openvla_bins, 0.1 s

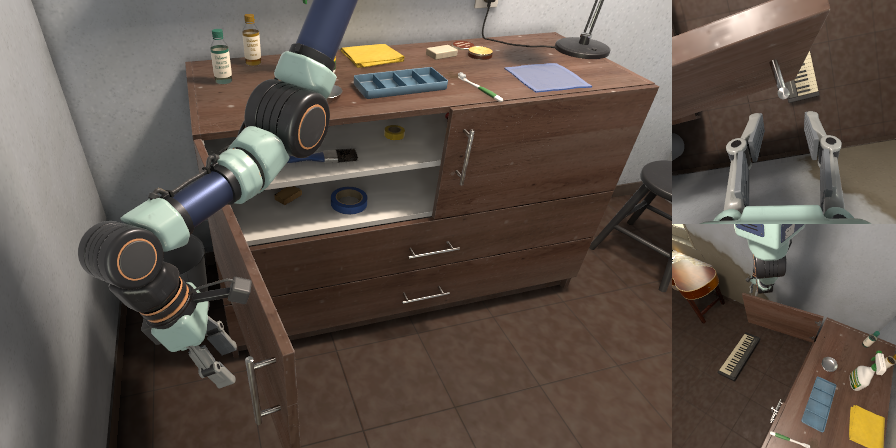R -161 197 711, 37 70 61, 12 62 -78, 45. Base. Camera 1392, 1 -78 -62

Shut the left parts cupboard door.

128 129 129 129 128 125 118 128 128 128
